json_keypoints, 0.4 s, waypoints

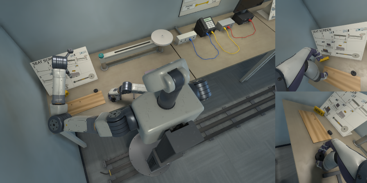R 431 182 796, -13 16 -98, 75 67 1, 27, tips 15 26 124, 24 68 125, 6 69 124, -10 40 60, -21 40 55. L 561 421 1110, -3 -16 -99, -74 -66 12, 50, tips 15 -14 124, 24 -80 125, 6 -79 125, -10 -40 66, -22 -39 60. Base. Camera -175 239 1962, 45 -20 -87, -40 -92 1
{"right": {"points": [446.6, 162.6, 912.9, 413.1, 166.0, 795.3, 448.5, 197.5, 795.7], "thumb": [15.2, 26.2, 124.0], "index": [23.8, 68.3, 125.2], "middle": [6.4, 68.8, 124.3], "ring": [-9.6, 40.4, 60.4], "little": [-21.0, 39.8, 55.1]}, "left": {"points": [563.8, 439.5, 1228.8, 534.5, 397.7, 1114.6, 586.6, 443.8, 1105.9], "thumb": [15.1, -14.4, 124.3], "index": [23.8, -79.5, 125.2], "middle": [5.9, -79.3, 125.2], "ring": [-9.8, -40.2, 66.3], "little": [-21.6, -39.2, 59.9]}, "base": [0.0, 0.0, 0.000]}

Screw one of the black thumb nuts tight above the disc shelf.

{"right": {"points": [447.1, 161.8, 915.9, 418.3, 169.4, 798.5, 442.8, 191.2, 798.5], "thumb": [18.1, 52.5, 115.0], "index": [21.6, 52.7, 120.8], "middle": [5.4, 56.8, 120.3], "ring": [-9.6, 41.3, 56.9], "little": [-21.1, 40.8, 52.8]}, "left": {"points": [564.0, 439.5, 1228.6, 534.7, 397.7, 1114.5, 586.9, 444.0, 1105.7], "thumb": [15.4, -14.2, 124.1], "index": [23.8, -79.7, 125.2], "middle": [5.9, -79.4, 125.2], "ring": [-9.9, -39.5, 66.2], "little": [-21.4, -39.2, 60.0]}, "base": [0.0, -0.1, 0.000]}
